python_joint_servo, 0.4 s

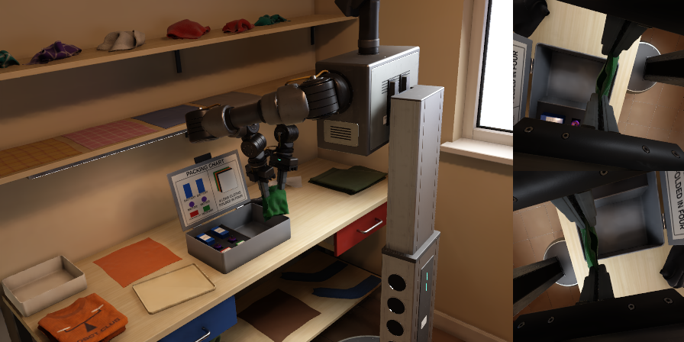R joints 73 6 -99 102 -69 -22 99, 405 20 993, 3 22 -98, 99 -13 0, 3. L joints 76 24 -104 110 -65 -16 75, 417 105 993, -2 -19 -98, -99 13 0, 4. Torso joints 939. Base. Camera -670 1397 1746, 61 -70 -36, -77 -63 -7
right.servo_j([1.266, 0.110, -1.733, 1.780, -1.210, -0.376, 1.725])
right.gripper.move(0.003)
left.servo_j([1.332, 0.413, -1.814, 1.926, -1.130, -0.282, 1.307])
left.gripper.move(0.004)
torso.move(0.939)
base.move(0.000, 0.000, 0.000)

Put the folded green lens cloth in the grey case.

right.servo_j([1.228, -0.008, -1.744, 1.608, -1.176, -0.378, 1.668])
right.gripper.move(0.006)
left.servo_j([1.310, 0.525, -1.853, 1.916, -1.066, -0.286, 1.174])
left.gripper.move(0.006)
